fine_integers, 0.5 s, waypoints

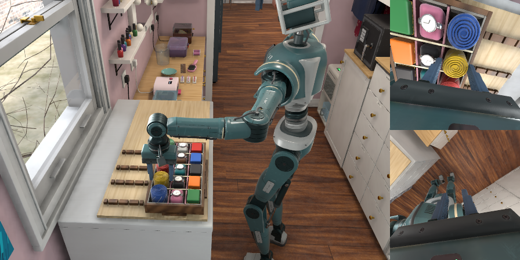R 289 -250 426, 1 0 -100, -1 -100 0, 30. L 279 693 76, 0 0 -100, 91 42 0, 57. Base. Camera -217 1388 843, 39 -73 -56, -89 -47 0
28948,-25007,42554,-31370,151,-98,3043,27916,69307,7567,16907,26466,78,5697,0,0,0

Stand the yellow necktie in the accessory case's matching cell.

28938,-25021,42565,-31366,150,-105,3043,27906,69313,10711,16906,26469,73,5697,-14,19,0
